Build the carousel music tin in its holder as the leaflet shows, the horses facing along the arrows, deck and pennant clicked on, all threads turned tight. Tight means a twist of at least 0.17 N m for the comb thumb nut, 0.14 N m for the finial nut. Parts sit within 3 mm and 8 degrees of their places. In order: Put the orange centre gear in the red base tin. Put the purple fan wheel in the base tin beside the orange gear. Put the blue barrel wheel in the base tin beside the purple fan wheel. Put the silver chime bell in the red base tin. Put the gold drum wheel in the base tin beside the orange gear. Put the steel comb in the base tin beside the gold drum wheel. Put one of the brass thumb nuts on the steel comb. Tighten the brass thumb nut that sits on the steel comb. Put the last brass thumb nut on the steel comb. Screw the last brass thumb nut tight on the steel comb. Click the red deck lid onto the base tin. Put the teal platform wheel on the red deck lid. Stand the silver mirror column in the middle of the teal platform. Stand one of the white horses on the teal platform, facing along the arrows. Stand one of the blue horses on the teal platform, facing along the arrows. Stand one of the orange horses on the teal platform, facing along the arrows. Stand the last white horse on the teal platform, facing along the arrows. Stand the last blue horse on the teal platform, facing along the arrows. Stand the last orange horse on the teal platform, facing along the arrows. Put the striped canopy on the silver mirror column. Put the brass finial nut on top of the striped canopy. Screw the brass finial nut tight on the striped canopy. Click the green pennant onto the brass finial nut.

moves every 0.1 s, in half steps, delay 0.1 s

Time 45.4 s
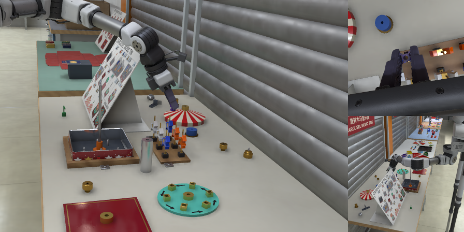C518 R508592564545588513524502403015e407522600

R385500481498554499500e382498534
R384508483498552499500e382500526
R385516479500552500500e391500516
R391530472500548500500
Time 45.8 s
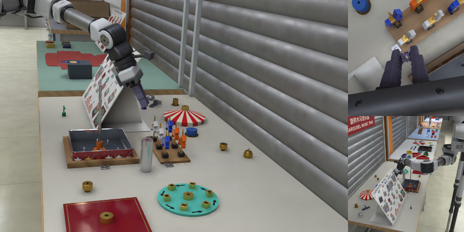C518 R486592561547588495488501401015e384520607

R399540462500544500500
R417548449500534500500
R436552440499526502500
R460556445499516502500
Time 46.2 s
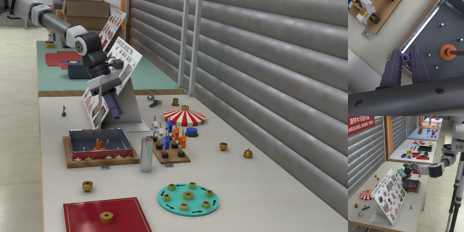C518 R467600552544588483461502408015e367522608

R476552460499510502500
R490540478
R496526491
R500514500
